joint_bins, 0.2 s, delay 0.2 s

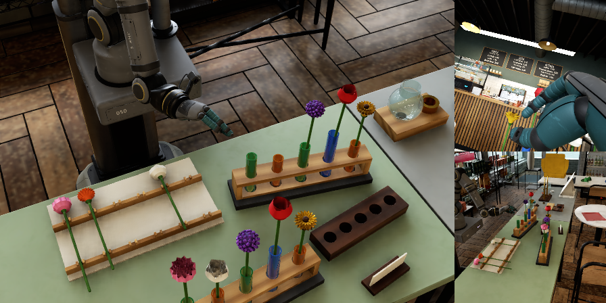R joints -18 12 -17 140 -23 -68 41, 509 113 246, 65 57 -49, 66 -12 74, 8, tips 13 25 104, 13 54 106, 6 37 62. Torso joints 493. Base. Camera 1240 -207 1102, -60 26 -75, 40 92 0

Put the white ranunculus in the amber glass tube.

137 139 118 124 97 111 115 28 128 128 128 128 128 128 128 128 128 128 128 128 128
